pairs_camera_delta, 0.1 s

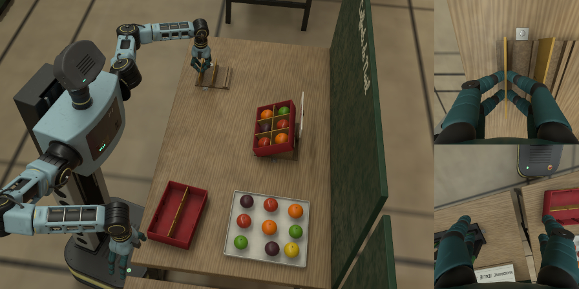R -267 331 1442, -1 62 79, 38 -73 57, 112, tips 19 -66 131, 19 66 131, -19 66 131, -19 -66 131. L -72 -356 2211, -1 61 79, 99 12 -9, 0, tips 19 5 131, 19 -8 131, -19 -8 130, -19 6 130. Base. Camera 1581, 1 -62 -79

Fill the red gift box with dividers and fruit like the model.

R: position x=+0 y=+0 z=+0 rotation rx=+0.0 ry=+0.1 rz=+0.0 index index_x=+0 index_y=+0 index_z=+0 middle middle_x=+0 middle_y=+0 middle_z=+0 | L: position x=+2 y=-21 z=-36 rotation rx=+0.0 ry=-0.1 rz=+0.0 thumb thumb_x=+0 thumb_y=-12 thumb_z=-7 index index_x=+0 index_y=+19 index_z=-10 middle middle_x=+0 middle_y=+18 middle_z=-10 ring ring_x=+0 ring_y=-16 ring_z=-8 | base forward=+0 left=+0 turn_left=+0.0
